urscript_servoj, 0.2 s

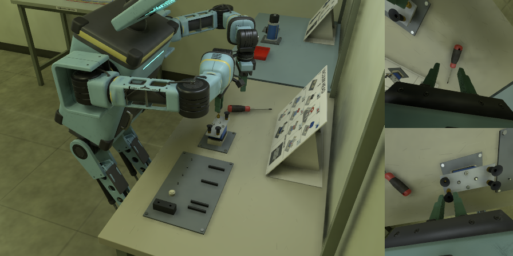R joints 114 -1 -91 96 92 -88 97, 380 95 123, -1 2 -100, -1 -100 -2, 21. L joints 118 57 -91 118 94 -92 -93, 431 257 147, -1 0 -100, -42 91 0, 44. Torso joints 440. Base. Camera 694 -1068 856, -28 77 -57, 94 35 1
servoj([1.9955, -0.0114, -1.5802, 1.6707, 1.6026, -1.5335, 1.6944]) # right
rq_move(205) # right
servoj([2.0589, 0.9884, -1.5834, 2.0672, 1.6493, -1.6051, -1.6298]) # left
rq_move(153) # left
set_torso([0.440])
set_base([0.000, 0.000, 0.0000])

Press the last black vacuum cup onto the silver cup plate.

servoj([1.9916, -0.0129, -1.5838, 1.6696, 1.5985, -1.5306, 1.6945]) # right
rq_move(254) # right
set_base([0.000, 0.000, -0.0003])
